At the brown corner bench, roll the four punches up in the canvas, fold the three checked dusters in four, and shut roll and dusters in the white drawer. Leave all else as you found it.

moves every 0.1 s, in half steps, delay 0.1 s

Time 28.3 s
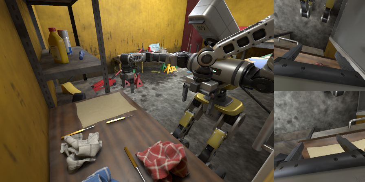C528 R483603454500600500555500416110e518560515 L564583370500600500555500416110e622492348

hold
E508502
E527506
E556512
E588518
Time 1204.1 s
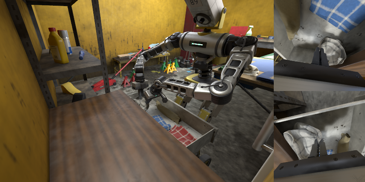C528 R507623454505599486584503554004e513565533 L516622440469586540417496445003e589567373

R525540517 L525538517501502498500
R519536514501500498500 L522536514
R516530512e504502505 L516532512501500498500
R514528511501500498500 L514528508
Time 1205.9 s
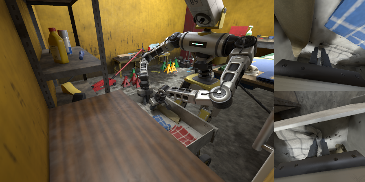C528 R516638460507599488584500554023e518569537 L525638446472586543416500446022e593575376

R502494501 L500494500500500500500
R503488502 L502486501
R503480502 L503480502
R503474502 L504474500
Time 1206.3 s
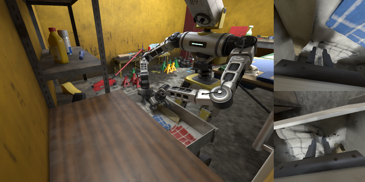C528 R516636460507599488584500554023e517568538 L525635446472586543416500446022e593575375

R505468503500500500505 L505468503
R502462504497500501500 L506462501498500499500e491480488
R502456504498500503504 L511456497495500497496
R499448506498500503500 L518444490493500496500
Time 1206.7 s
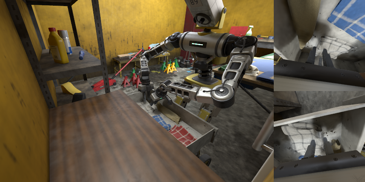C528 R517627461506599487584502554032e516565540 L527627447473587541416500446018e592571372

R498438508497500505505 L522434483493500496496
R496432510497500505500 L528432477494500494500
R494434513497500505505 L532438475493500493497
R492440516498500508500 L535456477491502495500
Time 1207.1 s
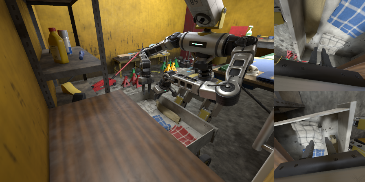C528 R516613464502599485584507554042e515559544 L533612442476590536416500446011e592564366

R492446521499502509505 L539474479491502495500
R493450531501502510500 L544488482490500494500
R489454540501500514505 L552494485489500491496
R490460555501500514500 L562496491487502490500
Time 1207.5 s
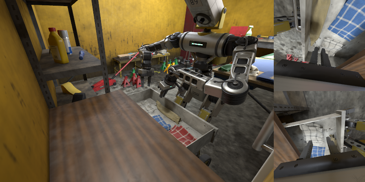C528 R514602470493599484583514554052e516552551 L543609438481594530416500446005e595561362

R488460565501502514506 L570496493486502492495
R489464575502502515500 L578498496488502493500
R489468580503500514500 L581500498488502493500
R490476569503500511500 L567500501490502494500
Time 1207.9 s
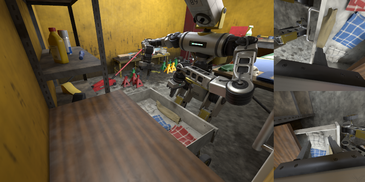C528 R512594486482597486582523553058e525539566 L560608437486597521415499447000e598560360

R492484551500500507500 L551500501494502494500e502494497
R496492526 L526502500e502494497
R498498508502502501503 L507502500
L502500501
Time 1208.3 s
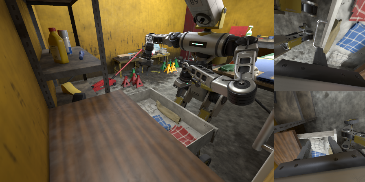C528 R511591493478597486581526553061e531532572 L566608437489598518415500448000e599559360

R500500500500500500500
hold
hold
hold
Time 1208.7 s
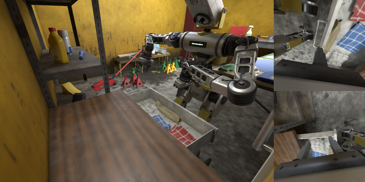C528 R511591493478597486581526553061e531532572 L567608437489598518415500448000e599559360

L502510501497500501500
L505522503495500501500
L507534504492498502500
L505542503491498504500
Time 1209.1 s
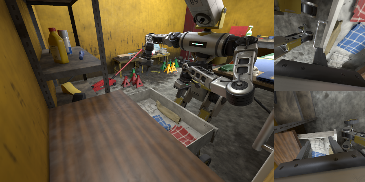C528 R511591493478597486581526553061e531532572 L567612437488598515415497448000e598562361

L503546502491500504500
L500544500492500505500
L500540500492498505500
L498534499492498505500
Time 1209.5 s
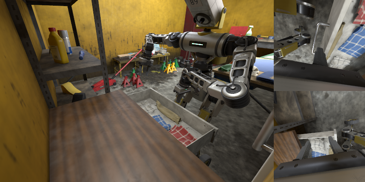C528 R511591493478597486581526553061e531532572 L568621438485598509415492447000e598565364

L495524497492500505500
L490516494492500505500
L483508490491498506500
L478506486490498508500
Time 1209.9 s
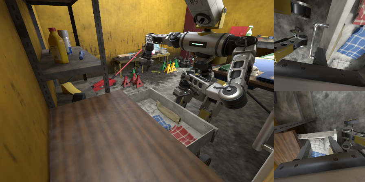C528 R511591493478597486581526553061e531532572 L566626437481598503416486448000e597568366

L473506483490500508500
L466506479490500508500
L462506477491498511500
L459506475491498511500
